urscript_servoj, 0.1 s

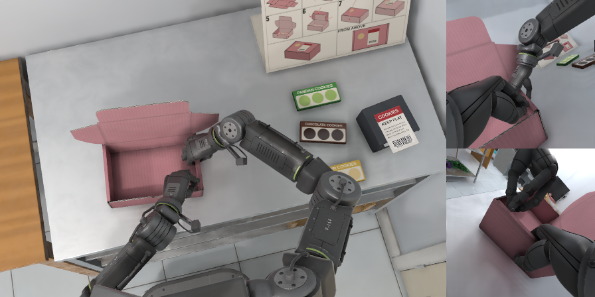R joints 42 38 -64 81 94 -57 -69, 472 -113 28, 0 8 -100, -2 100 8, 5, tips 12 35 103, 17 53 105, 4 52 104, -10 51 102, -23 50 92. L joints 7 13 -54 112 -13 -52 55, 402 -89 86, 20 -43 -88, -93 21 -31, 0, tips 12 -36 102, 20 -43 106, 3 -41 105, -10 -42 102, -23 -43 92. Torso joints 799. Base. Camera 83 -89 1402, 28 -7 -96, -23 -97 0
servoj([0.7265, 0.6569, -1.1137, 1.4063, 1.6368, -0.9888, -1.2054]) # right
rq_move(239) # right
set_thumb([0.012, 0.035, 0.103]) # right
set_index([0.017, 0.053, 0.105]) # right
set_middle([0.004, 0.052, 0.104]) # right
set_ring([-0.010, 0.051, 0.102]) # right
set_little([-0.023, 0.050, 0.092]) # right
servoj([0.1197, 0.2314, -0.9437, 1.9557, -0.2218, -0.9033, 0.9595]) # left
rq_move(255) # left
set_thumb([0.012, -0.036, 0.102]) # left
set_index([0.020, -0.043, 0.106]) # left
set_middle([0.003, -0.041, 0.105]) # left
set_ring([-0.010, -0.042, 0.102]) # left
set_little([-0.023, -0.043, 0.092]) # left
set_torso([0.799])
set_base([0.000, 0.000, 0.0000])

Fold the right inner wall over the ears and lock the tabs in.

servoj([0.7246, 0.6510, -1.1165, 1.3987, 1.6358, -0.9886, -1.2094]) # right
rq_move(254) # right
set_thumb([0.013, 0.046, 0.098]) # right
set_index([0.017, 0.045, 0.102]) # right
set_middle([0.004, 0.050, 0.104]) # right
set_ring([-0.010, 0.049, 0.101]) # right
servoj([0.1203, 0.2227, -0.9496, 1.9203, -0.2274, -0.9016, 0.9581]) # left
set_thumb([0.015, -0.063, 0.086]) # left
set_index([0.016, -0.024, 0.096]) # left
set_middle([0.004, -0.032, 0.100]) # left
set_torso([0.797])
set_base([0.000, 0.000, 0.0001])
